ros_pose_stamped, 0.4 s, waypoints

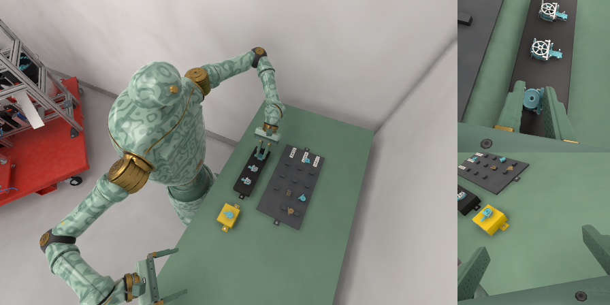R 348 -424 171, 59 60 -55, 69 -72 -5, 110. L 423 138 56, -3 -66 -75, -100 6 -1, 22. Base. Camera 565 -361 916, -29 45 -85, 91 42 -8
right_pose: {position: {x: 0.3484, y: -0.4242, z: 0.1710}, orientation: {x: -0.821, y: -0.317, z: -0.432, w: 0.197}}
right_gripper: {position: 0.1100}
left_pose: {position: {x: 0.4230, y: 0.1382, z: 0.0563}, orientation: {x: 0.640, y: -0.681, z: 0.246, w: 0.256}}
left_gripper: {position: 0.0219}
base: {forward: 0.0000, left: 0.0000, turn_left: 0.000}

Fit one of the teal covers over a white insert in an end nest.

right_pose: {position: {x: 0.3496, y: -0.4238, z: 0.1708}, orientation: {x: -0.821, y: -0.317, z: -0.432, w: 0.197}}
left_pose: {position: {x: 0.4224, y: 0.1391, z: 0.0420}, orientation: {x: 0.642, y: -0.682, z: 0.241, w: 0.254}}
left_gripper: {position: 0.0000}
base: {forward: 0.0000, left: 0.0001, turn_left: 0.000}
